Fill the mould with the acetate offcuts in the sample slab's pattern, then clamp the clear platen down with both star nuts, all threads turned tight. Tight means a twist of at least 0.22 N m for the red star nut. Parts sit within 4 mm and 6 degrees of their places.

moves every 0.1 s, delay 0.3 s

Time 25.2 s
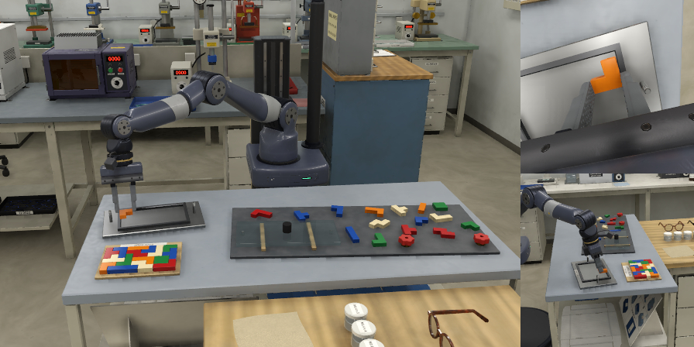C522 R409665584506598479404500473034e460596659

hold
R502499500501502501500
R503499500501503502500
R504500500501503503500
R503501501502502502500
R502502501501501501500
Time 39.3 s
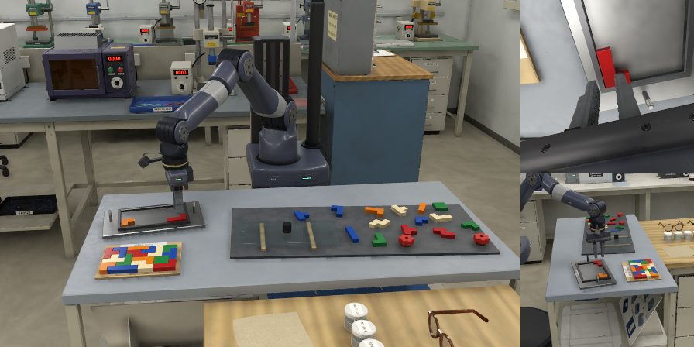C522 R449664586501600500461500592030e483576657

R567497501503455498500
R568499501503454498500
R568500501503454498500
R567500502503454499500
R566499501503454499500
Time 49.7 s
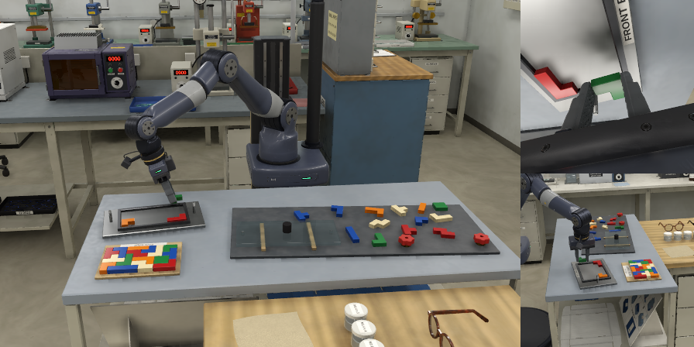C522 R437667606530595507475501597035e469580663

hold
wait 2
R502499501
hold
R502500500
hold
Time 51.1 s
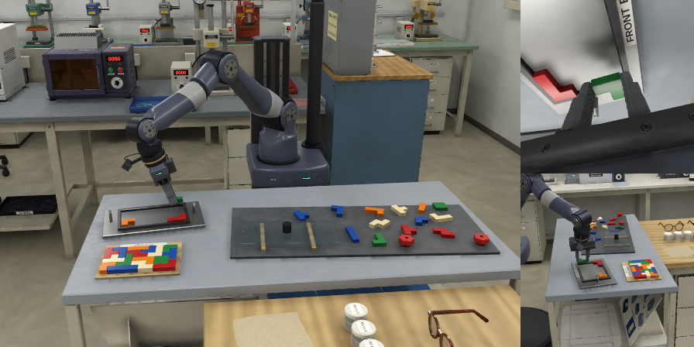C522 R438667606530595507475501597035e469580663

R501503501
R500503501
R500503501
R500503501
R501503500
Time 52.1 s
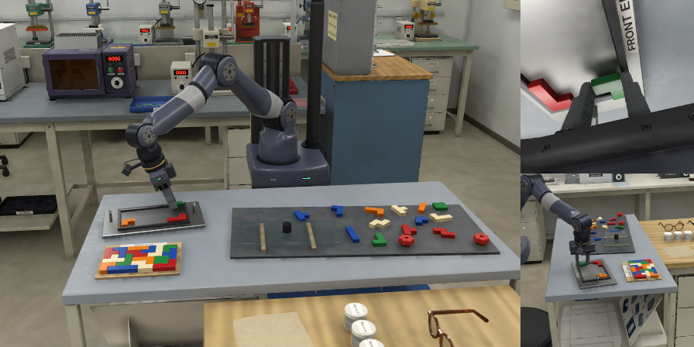C522 R438671606530595508475500597035e468582662

R500499501500500500510
R500499501500500500505
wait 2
R501497500
R501493500
R502488501500499500500
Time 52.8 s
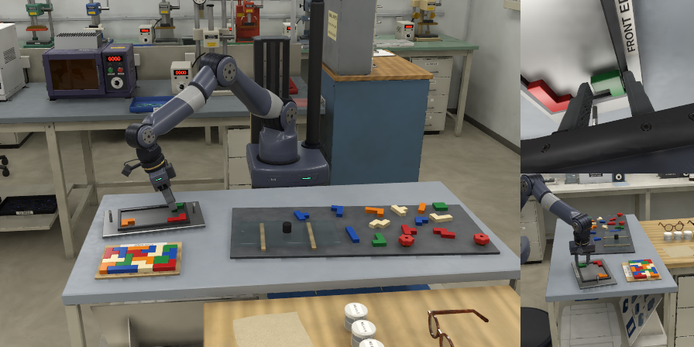C522 R438671606530595508475500597040e468582662

R505484501500497500500
R514481502500491501503
R526480503499483502500
R540484503499474502500
R554490504499465502500
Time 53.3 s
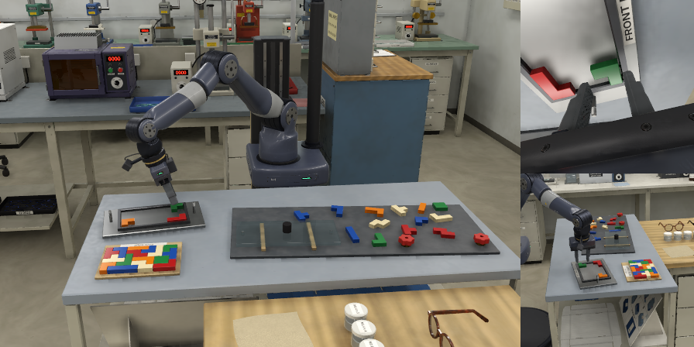C522 R440665606529595510469500595043e471578663

R561495505499460502500
R564497504498458502500
R564499503497457501500
R563500503497457501500
R564500503497457501500
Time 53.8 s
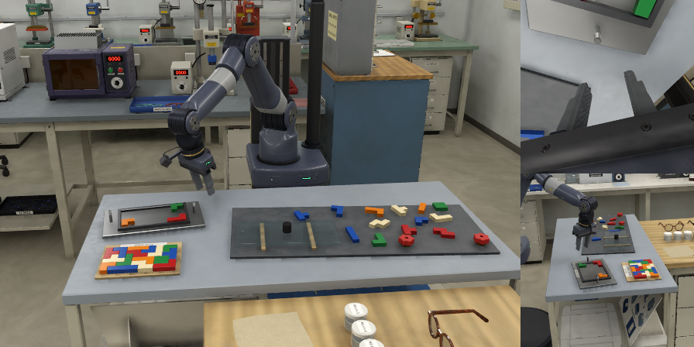C522 R469660609514597522417500556043e491565665

R564499502497458500500
R565499502497458499500
R564500502498458499500
R565500501498457498500
R565500500497457498500
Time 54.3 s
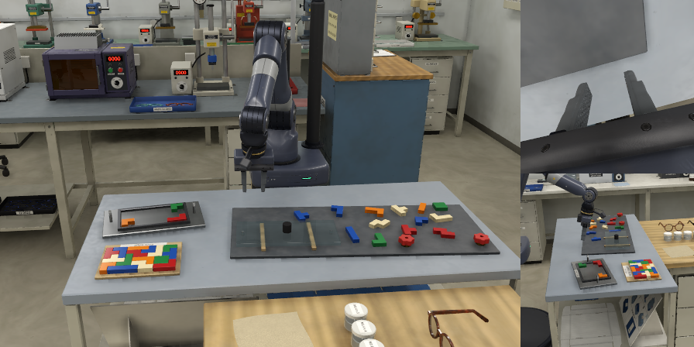C522 R504660611495598520402499478043e512557670

R564500501497458497500
R565499501498458497500
R566499501499458497500
R567500500499457496500
R567500500500457496500
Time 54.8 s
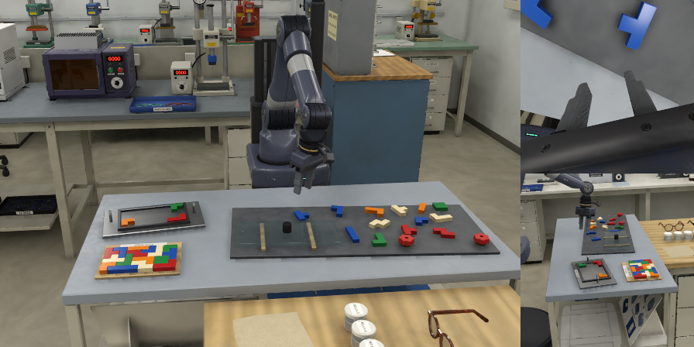C522 R540661612486599507449499414043e529555674

R566500501500458496500
R567500501500458496500
R566500501501458496500
R566500501502457497500
R567500502502457497500
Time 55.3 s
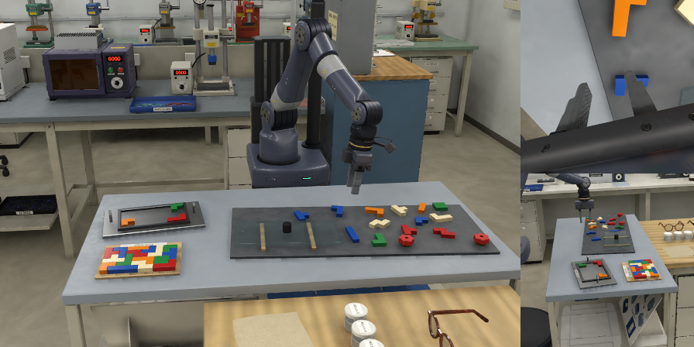C522 R577661613490599497528500404043e544559675

R566500502502458497500
R566502502503457497500
R564505502503459497500
R558508502502462498500
R546510502502470499500
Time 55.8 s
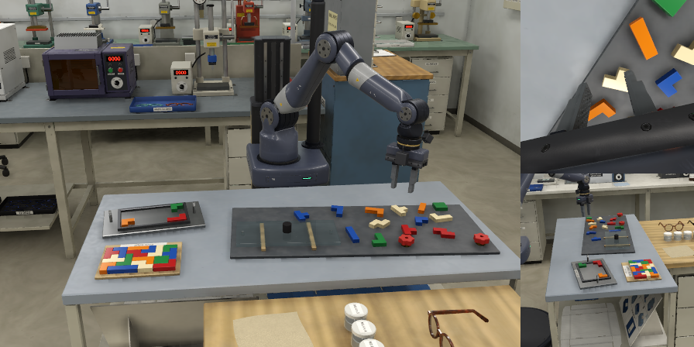C522 R614661615497600497589501455043e561570672

R531511502502480499500
R516509501501488499500
R506506500500495499500
R501503500
hold
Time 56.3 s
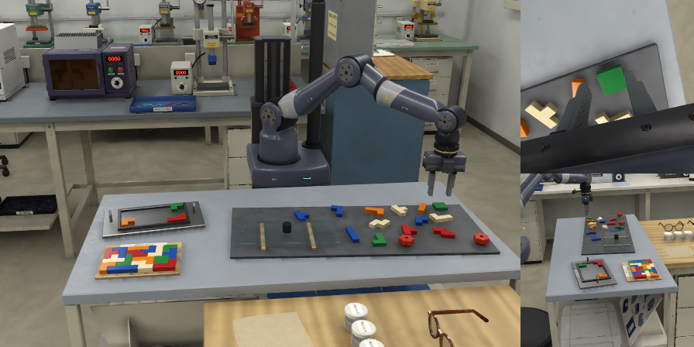C522 R636667616499600500600501502043e574585669

hold
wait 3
R497499500
hold
hold
hold
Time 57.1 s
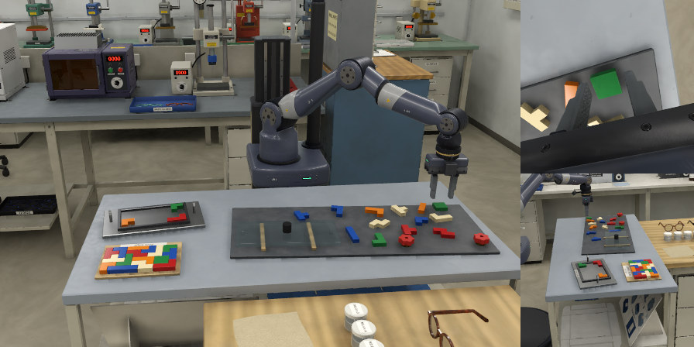C522 R637668616500600500600500503043e575586668

R498500499500499500500
R498502497
R498504495500499500500
R498506495
R498507496500499500500
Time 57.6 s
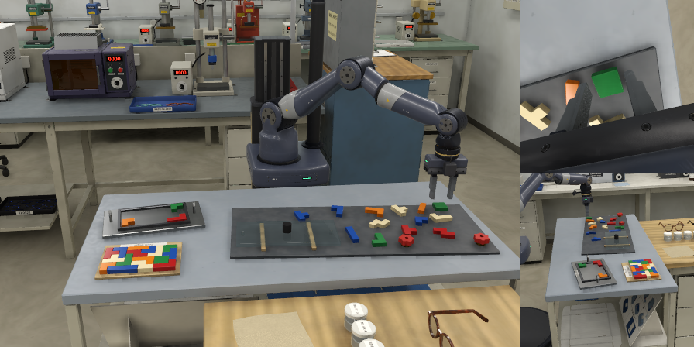C522 R636668615500600500600500504043e574586668

R498507498
R499506500
R499505501
R499503501
hold
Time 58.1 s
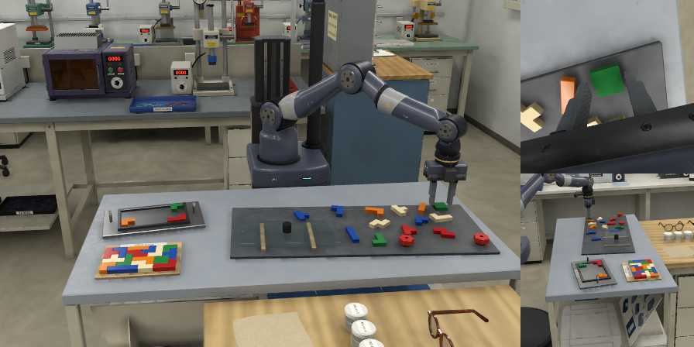C522 R636672613500600500600500505043e575589666

hold
R499499501500500500488
hold
hold
hold
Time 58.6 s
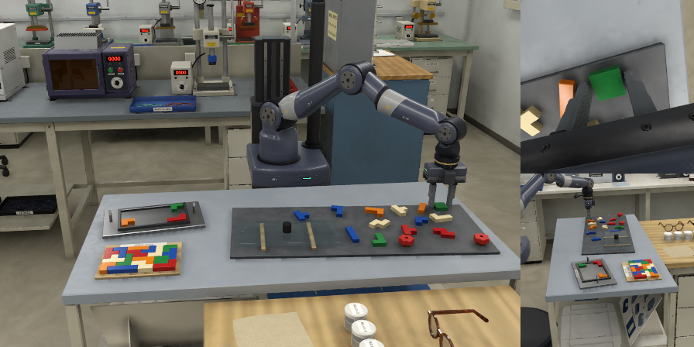C522 R636673613500600500600500505037e575589666

hold
R499499500499500500495
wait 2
R499495501
R499489501
R500482501
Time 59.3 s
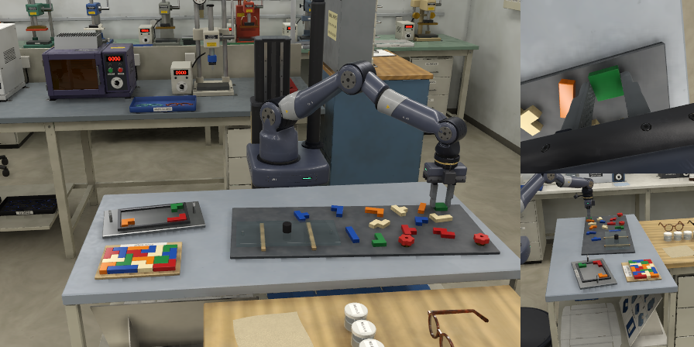C522 R636673613499600499600501505034e575589666

R499478501
R496477501
R491477500500502499500
R479482499501504500500
R465488498501507500500
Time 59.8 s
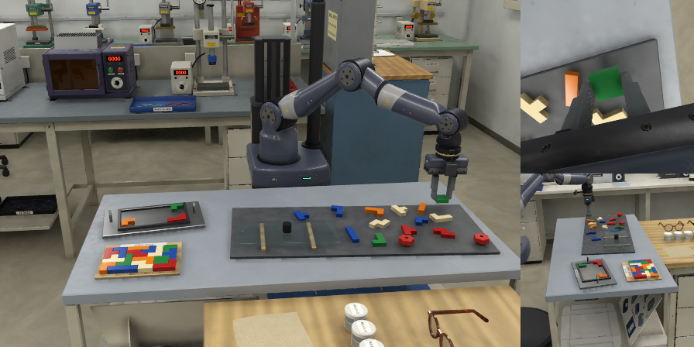C522 R635664613499600499600501505034e574585668

R450493496500510500500
R439497496500512500500
R434499496500513500500
R431499495500513500500
R431498495500513501500
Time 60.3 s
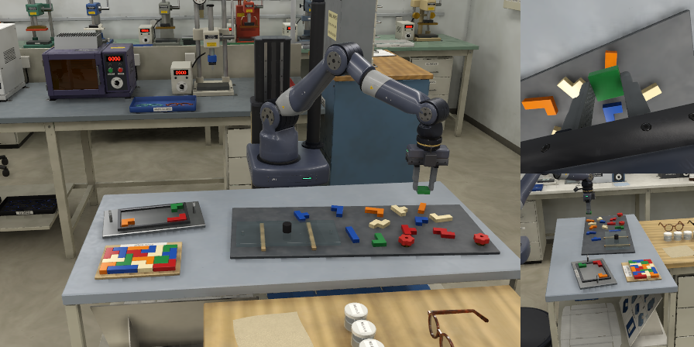C522 R614659611500600500600500490034e560572669

R432499495500514501500
R432499495500514501500
R431499495500513500500
R431499495499513500500
R432499496500514501500
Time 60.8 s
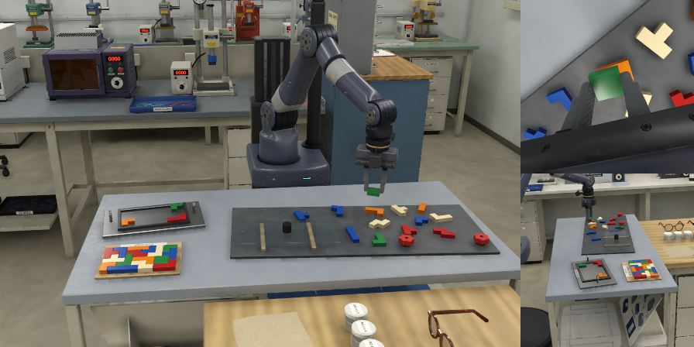C522 R577659607500600500594500465034e541560672

R432499495500514501500
R432499495500513501500
R432499495500513501500
R433499495500513500500
R432499495500513500500
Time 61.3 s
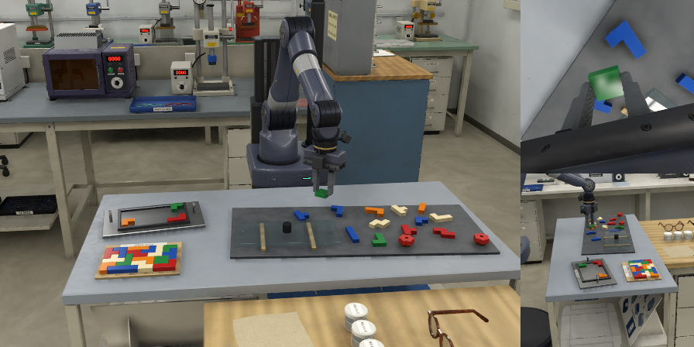C522 R544659603500600500583500444034e528556673

R432499495500514501500
R432500494500514501500
R433500494499513501500
R432499495499513501500
R432499495500514501500
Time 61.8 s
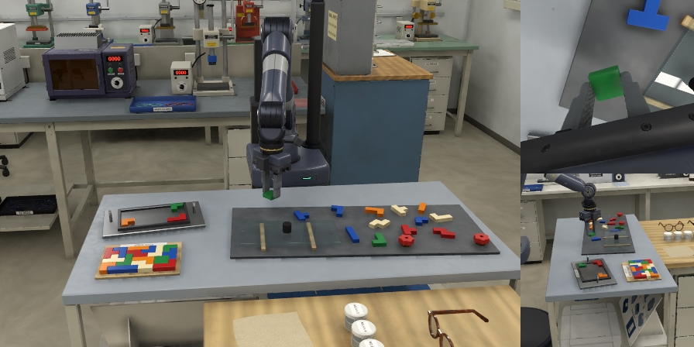C522 R503659599500600500564500423034e510557671

R433500495500514500500
R433501495500513500500
R434503495500513501500
R436505495500513501500
R447509496500511501500
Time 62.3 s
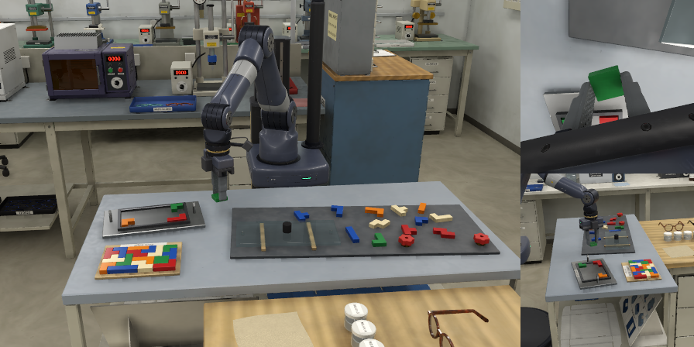C522 R466659595500600500543500410034e494564666

R460512498499508501500
R476512499499505501500
R488511499
R497509500
R500506500500500500500
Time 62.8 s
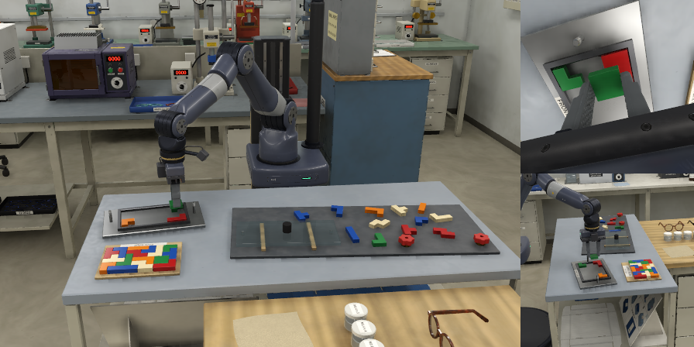C522 R441664593499600500526500404034e481573661

hold
hold
R500499501
hold
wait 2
R502499501
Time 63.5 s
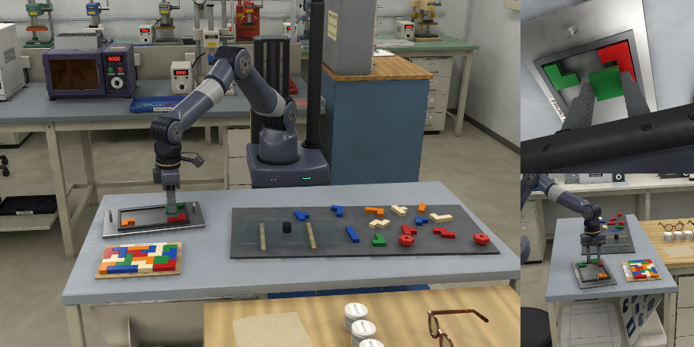C522 R439667592499600500525500403034e479576660

hold
R502499501
hold
hold
hold
R500500501
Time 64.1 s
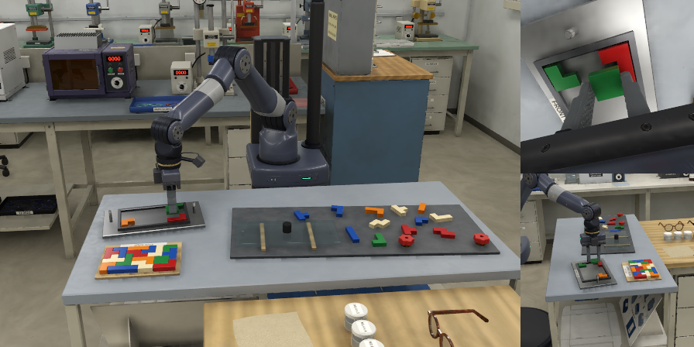C522 R440667592499600500525500403034e479576660

R500502501
R499503501
R500504501
R500504501
R501504501
R500504501
R500504501
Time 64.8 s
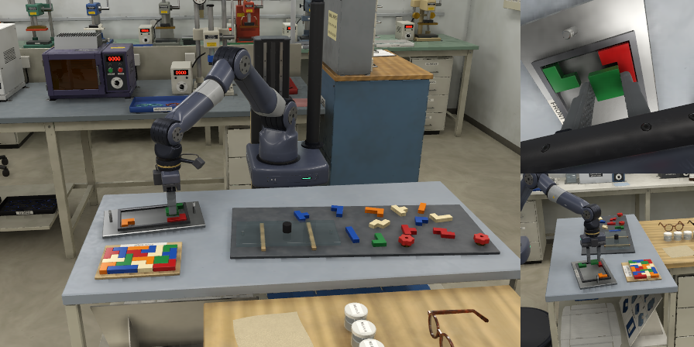C522 R439669592499600500525500403034e479577659

hold
hold
hold
R501500501500500499510
R501500501500500499505
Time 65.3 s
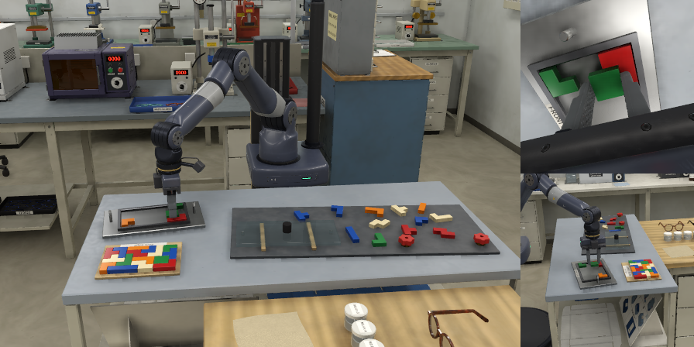C522 R439671592499600500525500403034e478577659

hold
hold
R500497500
R500493500
R502488501500501501500
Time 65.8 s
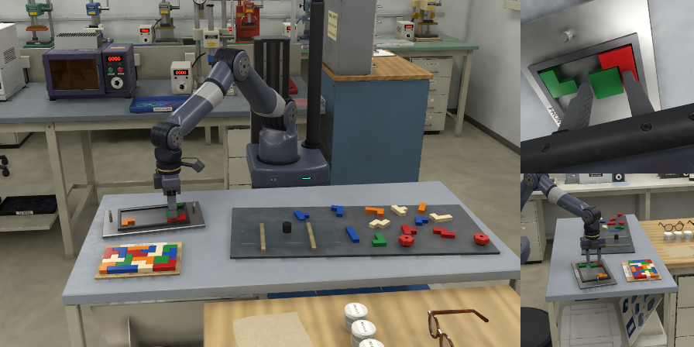C522 R439671593500600500525500403039e478578659

R504484501500502501500
R513482502500506500503
R526482502500512500500
R540486502500518500500
R552491503500524500500
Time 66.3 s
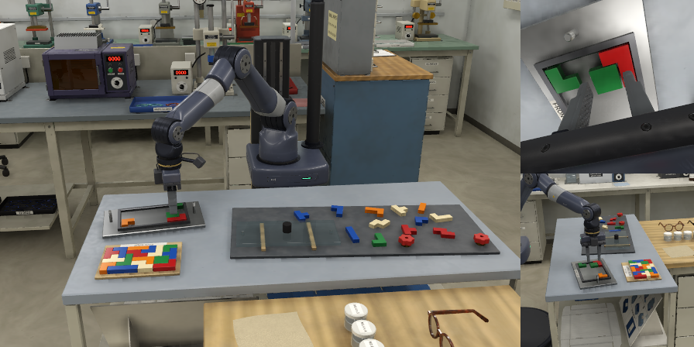C522 R441666592499600500523500403039e481574661

R559496504500528500500
R563498504500530499500
R563499504500530499500
R564499504500530500500
R564499504500530500500
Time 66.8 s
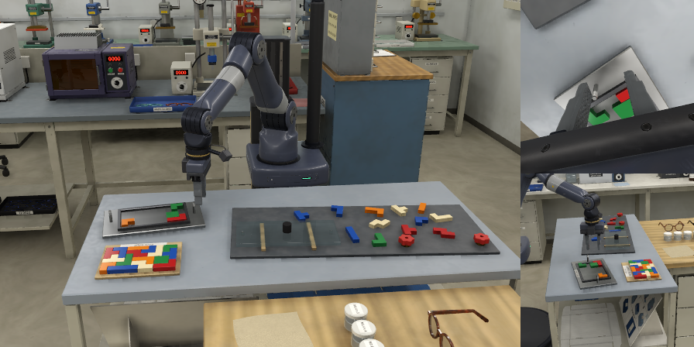C522 R467661594499600500481499402042e495563665

R564499504500530499500
R563500504500530499500
R563502503500530499500
R560505503500529499500
R555507503500527499500
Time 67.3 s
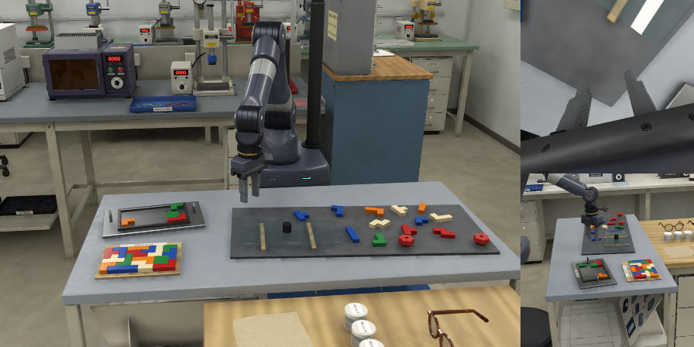C522 R502661597499600500431499427042e511558669

R544509503500521500500
R531510502500515500500
R517509502500509499500
R506506501
R501503500
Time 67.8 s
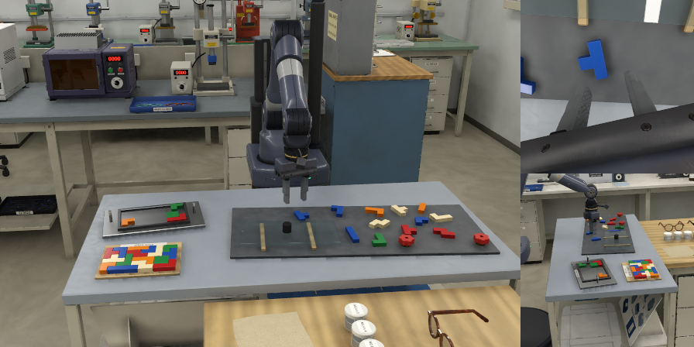C522 R531665599499600500406499466042e522559668

hold
R499500501
hold
hold
hold
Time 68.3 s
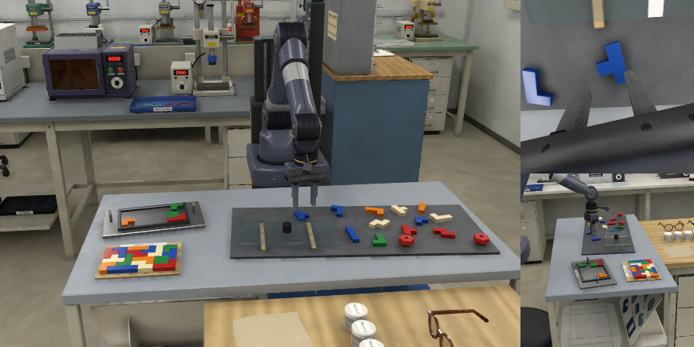C522 R534667599500600500404500471042e523559667

hold
R499499500
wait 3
R499500500
R498501498
R498502496
R498503495
R498504495
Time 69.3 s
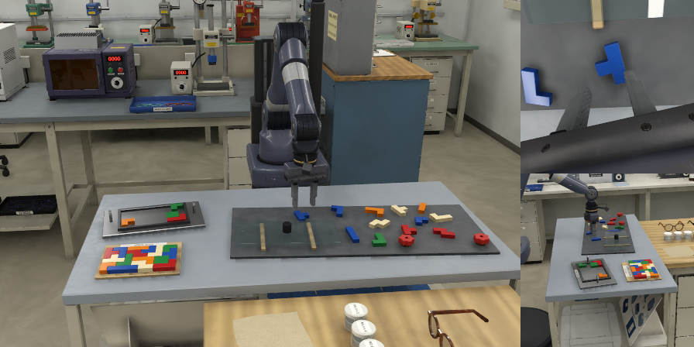C522 R533668599500600500404500471042e523560667

R498506496
R499507498
R499508499
R500506500
R500505501
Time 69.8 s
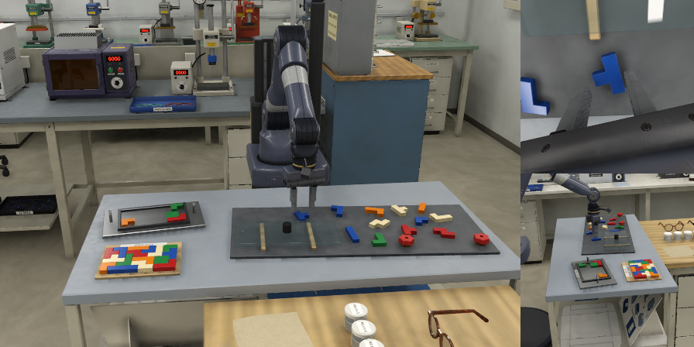C522 R533670596500600500404500471042e523562663

R500503501
R499502501
hold
hold
R500499501500500500488
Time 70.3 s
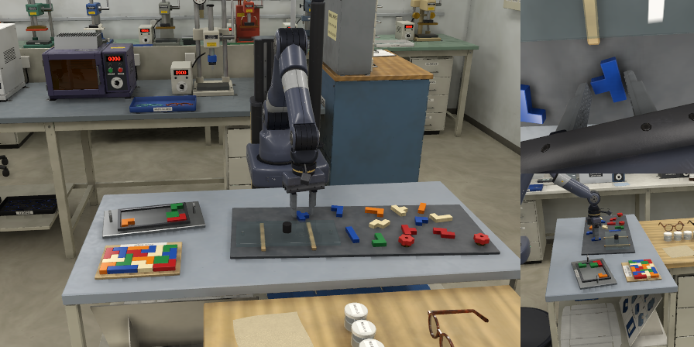C522 R533673596500600500404500471042e523563662

hold
hold
hold
hold
R500499500500501500495
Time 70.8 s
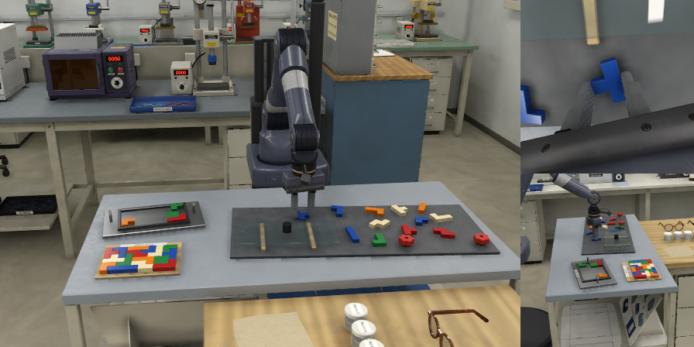C522 R533674596500600500404500471035e523563662

hold
R499499501500500500500
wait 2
R500495501
R500489501
R500482501
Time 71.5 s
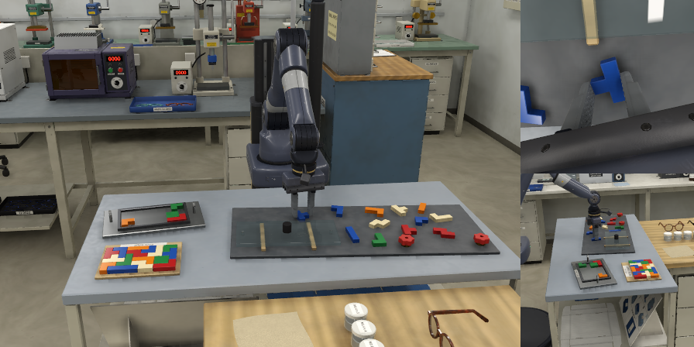C522 R532673596500600500404500472035e523563662

R499476500
R497473501500502500500
R494474501500506500500
R485478501500515500500
R474484502500525500500
